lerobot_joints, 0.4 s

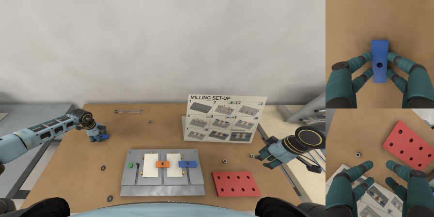R joints 103 117 -116 129 77 -83 -111, 272 -449 159, 0 0 -100, -57 82 0, 22, tips 19 -19 131, 19 19 131, -19 19 131, -19 -19 131. L joints 52 65 -80 85 -105 64 24, 445 398 15, 0 0 -100, 100 4 0, 23, tips 19 20 130, 19 -20 131, -19 -20 130, -19 20 131. Torso joints 821. Base. Head 0 50. Camera 130 0 668, 65 0 -76, 0 -100 0
{"right_j1.pos": 102.7, "right_j2.pos": 117.5, "right_j3.pos": -115.5, "right_j4.pos": 128.6, "right_j5.pos": 76.5, "right_j6.pos": -82.8, "right_j7.pos": -111.5, "right_grip.pos": 20, "right_thumb_x.pos": 18.6, "right_thumb_y.pos": -19.2, "right_thumb_z.pos": 130.7, "right_index_x.pos": 18.6, "right_index_y.pos": 19.3, "right_index_z.pos": 130.9, "right_middle_x.pos": -18.6, "right_middle_y.pos": 18.8, "right_middle_z.pos": 130.7, "right_ring_x.pos": -18.6, "right_ring_y.pos": -19.3, "right_ring_z.pos": 131.0, "left_j1.pos": 51.5, "left_j2.pos": 65.1, "left_j3.pos": -80.0, "left_j4.pos": 85.2, "left_j5.pos": -104.7, "left_j6.pos": 63.8, "left_j7.pos": 24.3, "left_grip.pos": 21, "left_thumb_x.pos": 18.7, "left_thumb_y.pos": 19.7, "left_thumb_z.pos": 130.4, "left_index_x.pos": 18.6, "left_index_y.pos": -19.9, "left_index_z.pos": 130.6, "left_middle_x.pos": -18.6, "left_middle_y.pos": -19.7, "left_middle_z.pos": 130.5, "left_ring_x.pos": -18.6, "left_ring_y.pos": 19.9, "left_ring_z.pos": 130.7, "t1.pos": 821.4, "forward.pos": 0.0, "left.pos": 0.0, "turn_left.pos": 0.0, "pan.pos": -0.1, "tilt.pos": 49.7}

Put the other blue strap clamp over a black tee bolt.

{"right_j1.pos": 102.7, "right_j2.pos": 117.6, "right_j3.pos": -115.6, "right_j4.pos": 128.6, "right_j5.pos": 76.5, "right_j6.pos": -82.7, "right_j7.pos": -111.6, "right_grip.pos": 20, "right_thumb_x.pos": 18.6, "right_thumb_y.pos": -19.3, "right_thumb_z.pos": 130.7, "right_index_x.pos": 18.6, "right_index_y.pos": 19.4, "right_index_z.pos": 130.9, "right_middle_x.pos": -18.6, "right_middle_y.pos": 18.9, "right_middle_z.pos": 130.7, "right_ring_x.pos": -18.6, "right_ring_y.pos": -19.4, "right_ring_z.pos": 131.0, "left_j1.pos": 54.8, "left_j2.pos": 70.0, "left_j3.pos": -78.9, "left_j4.pos": 94.0, "left_j5.pos": -104.0, "left_j6.pos": 68.9, "left_j7.pos": 27.7, "left_grip.pos": 8, "left_thumb_x.pos": 18.7, "left_thumb_y.pos": 13.8, "left_thumb_z.pos": 129.0, "left_index_x.pos": 18.6, "left_index_y.pos": -8.3, "left_index_z.pos": 126.6, "left_middle_x.pos": -18.6, "left_middle_y.pos": -8.8, "left_middle_z.pos": 127.2, "left_ring_x.pos": -18.6, "left_ring_y.pos": 9.3, "left_ring_z.pos": 127.4, "t1.pos": 821.9, "forward.pos": -0.1, "left.pos": 0.0, "turn_left.pos": 0.0, "pan.pos": 0.0, "tilt.pos": 49.8}
